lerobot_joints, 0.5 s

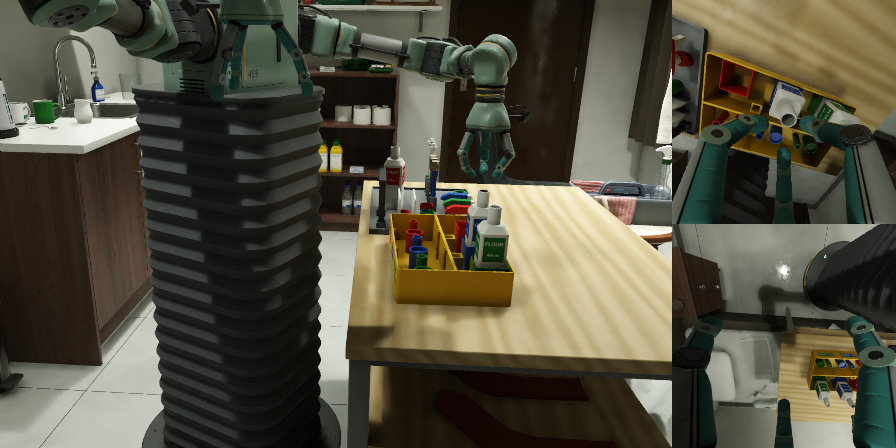R joints 112 71 -82 125 -120 140 95, 339 -345 438, 0 0 -100, 0 100 0, 142, tips 0 -82 147, 71 41 147, -71 41 147. L joints 77 32 -77 87 -141 116 2, 559 174 231, 2 -1 -100, 98 -22 2, 41, tips 0 29 147, 24 -14 146, -25 -15 146. Torso joints 490. Base. Camera 907 -1082 525, -47 82 -31, 87 50 1
{"right_j1.pos": 112.3, "right_j2.pos": 70.8, "right_j3.pos": -82.0, "right_j4.pos": 125.3, "right_j5.pos": -120.1, "right_j6.pos": 139.6, "right_j7.pos": 95.2, "right_grip.pos": 100, "right_thumb_x.pos": 0.0, "right_thumb_y.pos": -81.8, "right_thumb_z.pos": 146.7, "right_index_x.pos": 70.7, "right_index_y.pos": 40.8, "right_index_z.pos": 146.7, "right_middle_x.pos": -70.7, "right_middle_y.pos": 40.8, "right_middle_z.pos": 146.7, "left_j1.pos": 76.9, "left_j2.pos": 31.7, "left_j3.pos": -76.5, "left_j4.pos": 86.8, "left_j5.pos": -140.6, "left_j6.pos": 115.6, "left_j7.pos": 2.3, "left_grip.pos": 29, "left_thumb_x.pos": 0.0, "left_thumb_y.pos": 28.7, "left_thumb_z.pos": 146.6, "left_index_x.pos": 24.5, "left_index_y.pos": -14.3, "left_index_z.pos": 146.4, "left_middle_x.pos": -25.1, "left_middle_y.pos": -14.6, "left_middle_z.pos": 146.2, "t1.pos": 489.9, "forward.pos": 0.0, "left.pos": 0.0, "turn_left.pos": 0.0}

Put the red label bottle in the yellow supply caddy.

{"right_j1.pos": 112.3, "right_j2.pos": 70.8, "right_j3.pos": -82.1, "right_j4.pos": 125.2, "right_j5.pos": -120.1, "right_j6.pos": 139.6, "right_j7.pos": 95.2, "right_grip.pos": 100, "right_thumb_x.pos": 0.0, "right_thumb_y.pos": -81.8, "right_thumb_z.pos": 146.7, "right_index_x.pos": 70.7, "right_index_y.pos": 40.8, "right_index_z.pos": 146.8, "right_middle_x.pos": -70.7, "right_middle_y.pos": 40.8, "right_middle_z.pos": 146.8, "left_j1.pos": 81.1, "left_j2.pos": 50.4, "left_j3.pos": -74.7, "left_j4.pos": 110.5, "left_j5.pos": -135.5, "left_j6.pos": 122.6, "left_j7.pos": 4.1, "left_grip.pos": 28, "left_thumb_x.pos": 0.0, "left_thumb_y.pos": 28.0, "left_thumb_z.pos": 146.4, "left_index_x.pos": 23.9, "left_index_y.pos": -14.3, "left_index_z.pos": 146.3, "left_middle_x.pos": -24.8, "left_middle_y.pos": -14.4, "left_middle_z.pos": 146.0, "t1.pos": 489.7, "forward.pos": -0.2, "left.pos": 0.1, "turn_left.pos": 0.0}
